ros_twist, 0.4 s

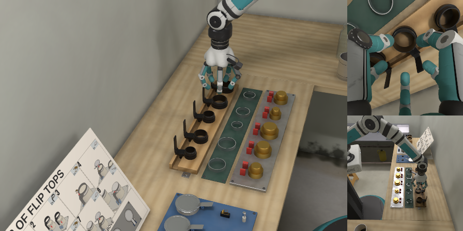R 603 -282 909, 0 0 -100, 95 -33 0, 64, tips 0 -41 146, 38 -12 147, 23 32 147, -24 32 147, -38 -12 147. Camera 690 1138 1834, 4 -80 -60, -100 -2 -4

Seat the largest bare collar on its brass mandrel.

twist: {linear: {x: -0.007, y: 0.001, z: -0.119}, angular: {x: 0.00, y: 0.00, z: 0.00}}
gripper: {position: 0.065}
thumb: {thumb_x: 0.000, thumb_y: 0.000, thumb_z: 0.000}
index: {index_x: 0.000, index_y: 0.000, index_z: 0.000}
middle: {middle_x: 0.000, middle_y: 0.000, middle_z: 0.000}
ring: {ring_x: 0.000, ring_y: 0.000, ring_z: 0.000}
little: {little_x: 0.000, little_y: 0.000, little_z: 0.000}
